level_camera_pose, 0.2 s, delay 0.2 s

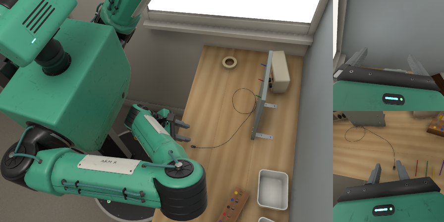R -73 913 417, 68 74 4, 2 3 -100, 42. L 209 559 715, 75 25 -61, -49 -41 -77, 110. Camera 1829, -14 86 49, 99 16 0
R482728354568574504502503400042 L552640429575525439451459423110

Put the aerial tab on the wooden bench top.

done
